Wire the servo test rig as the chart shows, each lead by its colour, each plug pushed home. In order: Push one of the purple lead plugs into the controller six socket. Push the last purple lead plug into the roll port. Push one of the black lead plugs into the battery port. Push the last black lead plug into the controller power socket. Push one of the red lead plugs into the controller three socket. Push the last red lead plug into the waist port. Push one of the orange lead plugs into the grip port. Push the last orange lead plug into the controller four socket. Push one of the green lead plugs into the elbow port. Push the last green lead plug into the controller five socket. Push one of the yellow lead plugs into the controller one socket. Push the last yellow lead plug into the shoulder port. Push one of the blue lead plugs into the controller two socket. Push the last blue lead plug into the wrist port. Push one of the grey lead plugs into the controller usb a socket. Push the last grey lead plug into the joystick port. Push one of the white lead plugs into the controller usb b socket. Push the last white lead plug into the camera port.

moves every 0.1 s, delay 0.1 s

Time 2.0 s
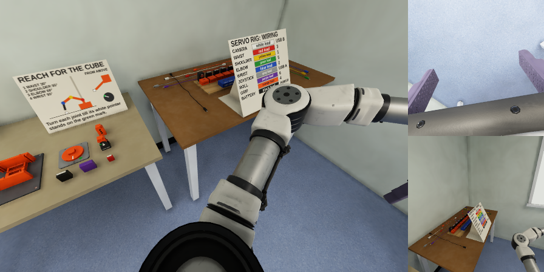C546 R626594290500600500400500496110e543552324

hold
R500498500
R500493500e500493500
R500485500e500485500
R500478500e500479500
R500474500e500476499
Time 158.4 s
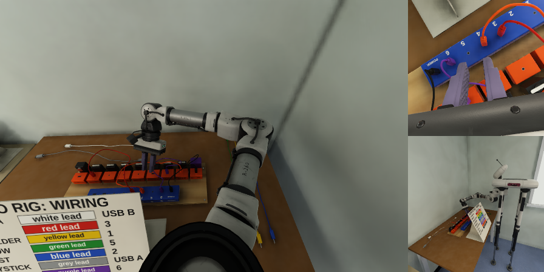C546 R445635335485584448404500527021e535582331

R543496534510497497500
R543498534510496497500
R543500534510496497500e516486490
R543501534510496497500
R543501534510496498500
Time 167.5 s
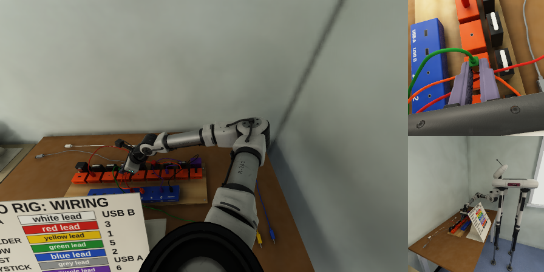C546 R408650343429571497496500600011e535581332

hold
R500502500
R499504499
R499505498
R500505499
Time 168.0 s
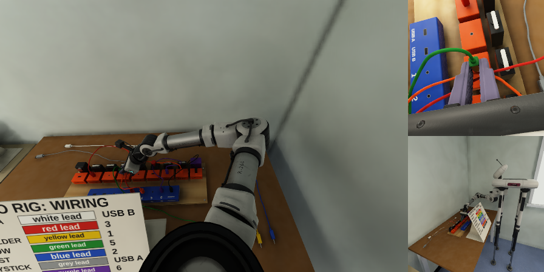C546 R408651342429571497496500600011e534582332

R500506499
R500506500
R500506500
R500507500
R500508500
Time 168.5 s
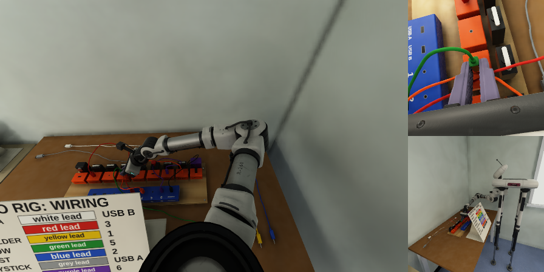C546 R408654342429570497496500600011e534584332

R500508500
R501509500
R501510500
R500511500
R500511500
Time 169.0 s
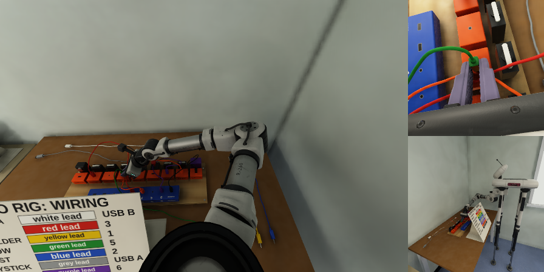C546 R407656342428570497495500600011e534585332

R500501500500500500500
R500500500500500499500
hold
hold
hold
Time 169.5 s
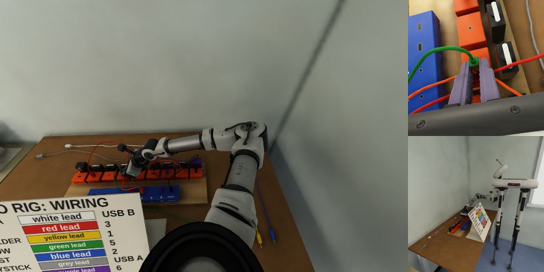C546 R408656342429570497495500600011e534585332

hold
R500500500500500499514
R500500500500500499511
hold
hold
R501499501
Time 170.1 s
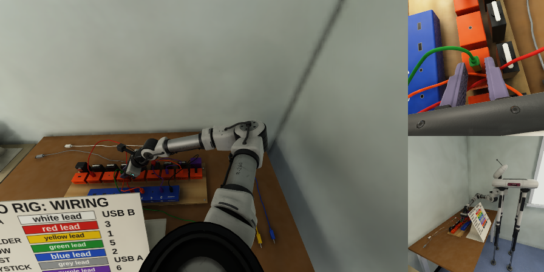C546 R408656342429571497495500600025e534585332

R507493501
R514484500
R517472501
R516463500
R510466500
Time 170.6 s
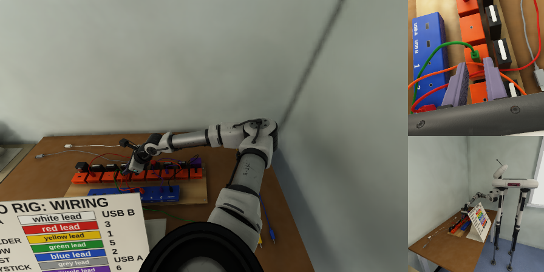C546 R413647343429571497496500600022e539580330

R504476500
R500487500
hold
hold
hold
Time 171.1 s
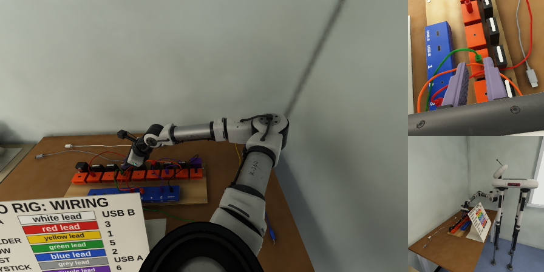C546 R415638343429571497496500600022e543574328

hold
hold
R500501500
hold
hold
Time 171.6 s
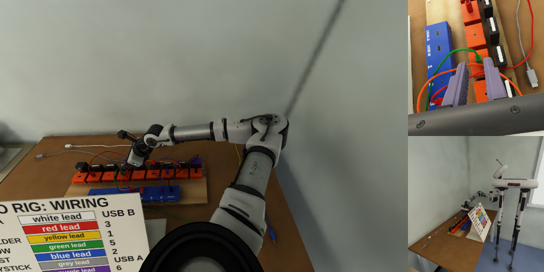C546 R415638343429571497495500600022e543575328

hold
B497498500
B487492500
B474483500
B465477500
B465477500
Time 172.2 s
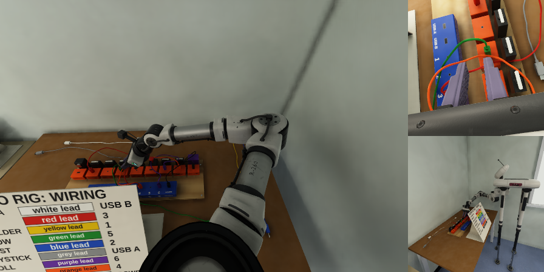C546 R415638342429571497495500600022e542575329

R500500501 B474483500
hold
hold
hold
R504494501500501498500 B499499500
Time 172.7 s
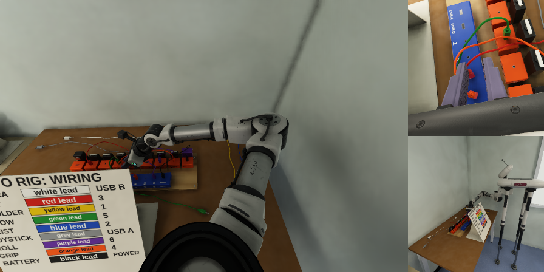C546 R415638343429571497496500600022e543575327

R510487500500501496500
R521488501500503490500
R532494503500504485500
R543497504500505483500
R551497504500505482500
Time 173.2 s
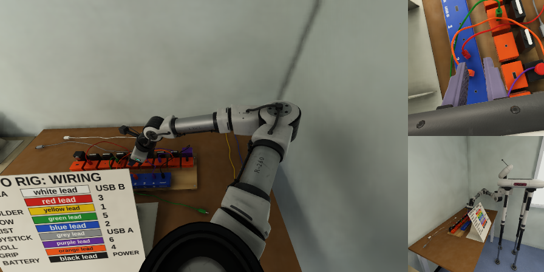C546 R426634344442581500500500600022e545564325

R554498502499505482500
R554500500498505482500
R553501493498505482500e515485483
R551500485498505482500e518497484
R548500478498505482500e515500486
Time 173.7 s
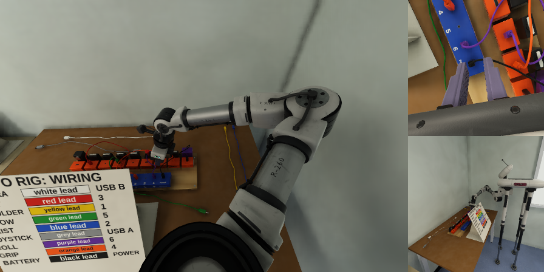C546 R455633343472596503510500599022e552549316

R545501471497505482500e514500487
R540501464496505482500e512504491
R536502460496505482500e507503495
R533506458496505482500e499498499
R531512459496505482500e498506504
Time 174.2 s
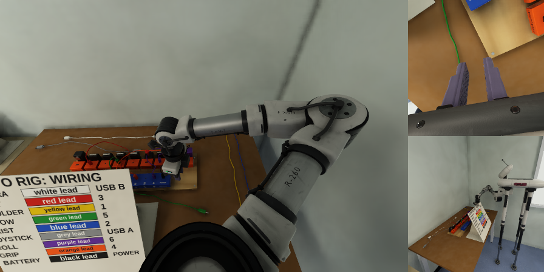C546 R477634325504600499520500598022e560550310

R526524464495505482500e491512515
R520534471495505482500e480514526
R512536482495505482500
R504533492494505483500
R500525498495504487500
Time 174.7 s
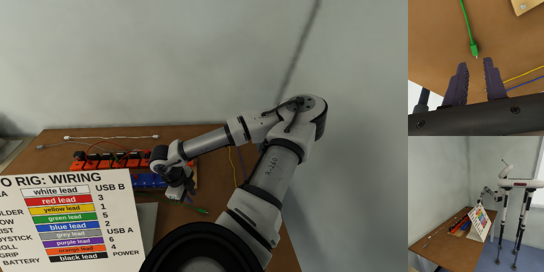C546 R488648311535593489529500596022e552555319

R500517500497503490500
R500508500498502494500
hold
hold
hold
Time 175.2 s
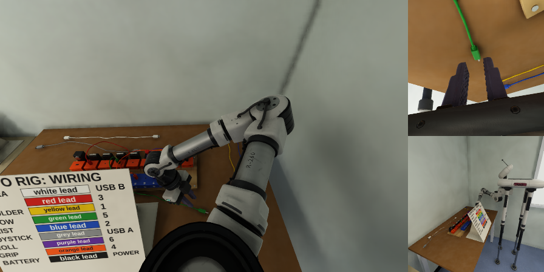C546 R488654311546587483533500594022e541561327

hold
hold
R500500499
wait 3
R507505497499499496500
R516511494497499492500
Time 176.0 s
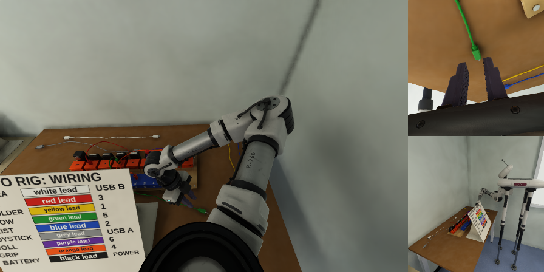C546 R488654310547587483533500594022e541561327

R522520491496498488500
R524526491495498486500
R516525494496498487500
R506518497497499490500
R500510499499499494500
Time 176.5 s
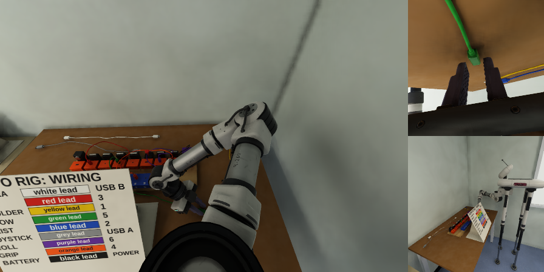C546 R498666306565573479530500595022e533569332

R500503500
hold
hold
R500500500500500500478
hold
hold
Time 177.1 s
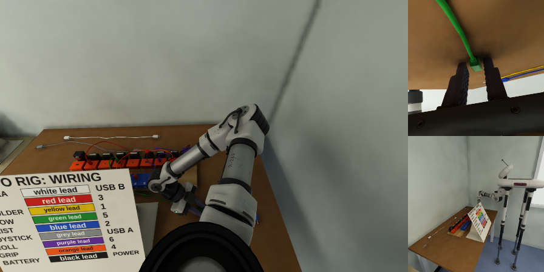C546 R498667306568571479530500595022e530572334

hold
hold
hold
R500499500
R499493500499499502500
R500484500497497503500
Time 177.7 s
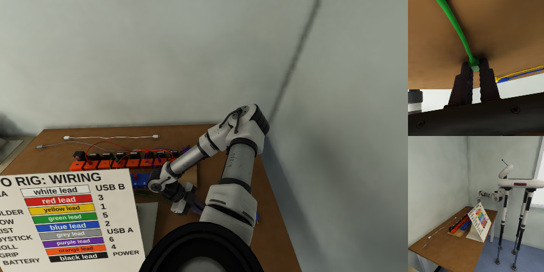C546 R498667306567571479530500596011e530572334

R500475500495493506500
R500469500493490510500e524475486
R500467501491489511500
R500467502491489511500
R498467504491488511500
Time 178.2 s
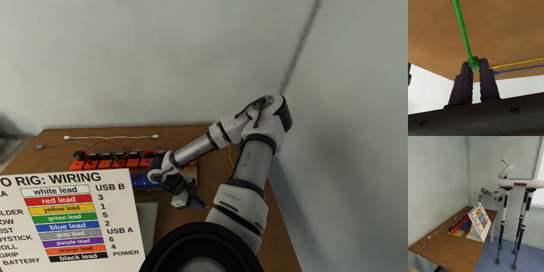C546 R498652307559578480513515598011e539561328

R496467506491488511500
R494469509491488511500
R492471512491489511500
R489475517491489511500
R486479522491488511500
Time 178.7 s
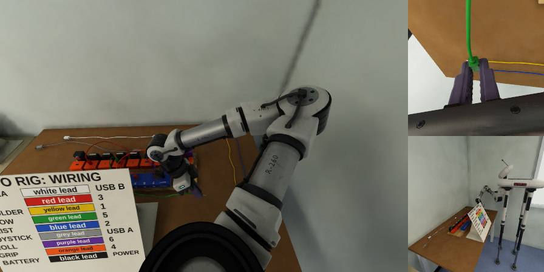C546 R495635311546586478487531594011e550550318

R484486525491488511500
R482491526491488512500
R481496527491488512500
R480498527492489511500
R478500525492489511500
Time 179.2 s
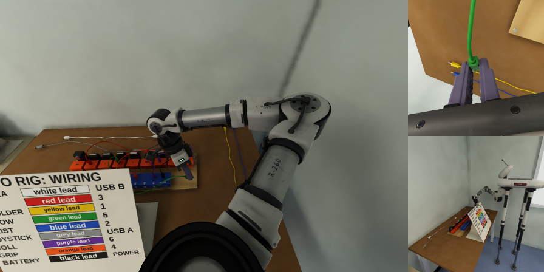C546 R485629325532590472459540582011e552554318

R476500524492488512500
R475500522492488512500
R473501519491488511500
R470501515491488511500
R468500512492488512500e478510514
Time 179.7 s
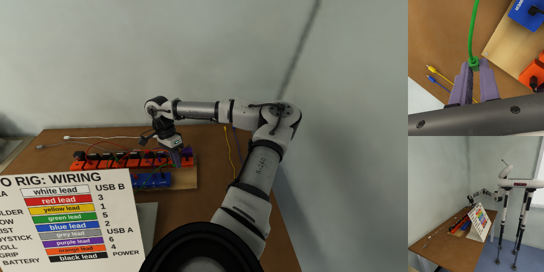C546 R471629337520590462434541563011e544564326

R468500509492489512500e477500512
R467500505492489512500
R467500503492489512500
R467501501491488511500
R467503500491488511500
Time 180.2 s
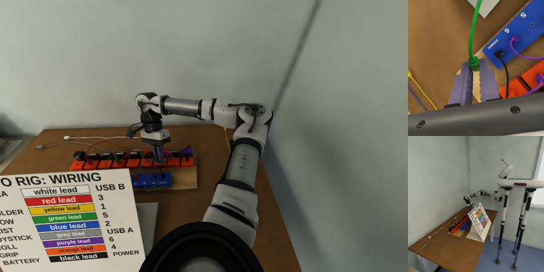C546 R454629340510587452415533541011e532570333

R466505499492489512500
R468509499492489512500
R471514499492488512500
R476522499491488511500
R482527499491489511500
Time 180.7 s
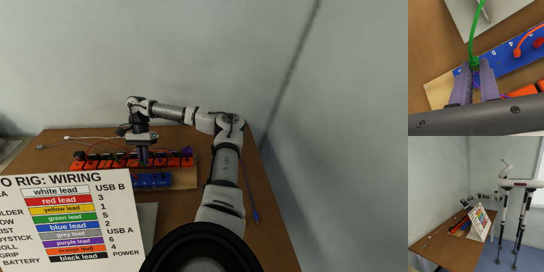C546 R437634340504579439403517516011e518582337

R489530499492489512500
R495530500493489511500
R499525500494492508500
R500517500497495504500
R501508500499498502500
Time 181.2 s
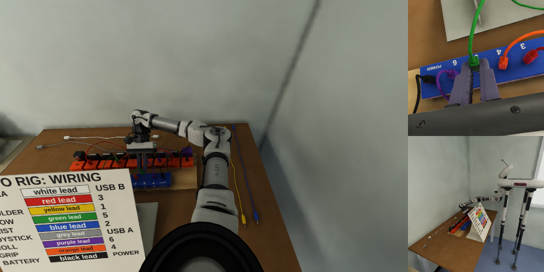C546 R433649339503571429400501497011e509596337

R500502500
hold
hold
hold
R500502500
R501504499
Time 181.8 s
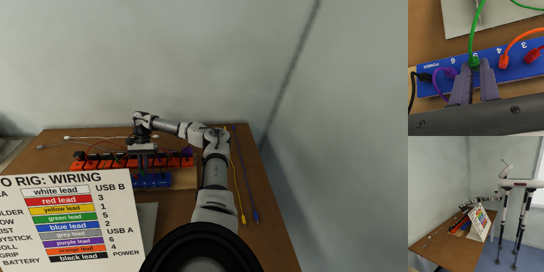C546 R433650339503570429400500495011e509597337

R500506499
R500506500
R500506500
R500506500
R500506500
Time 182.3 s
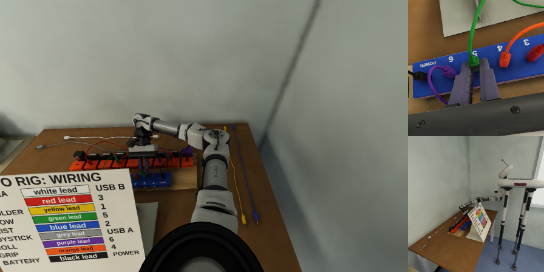C546 R433653339503570429400500496011e509599336

R500507500
R499508501
R499507501
R499507501
R499509501
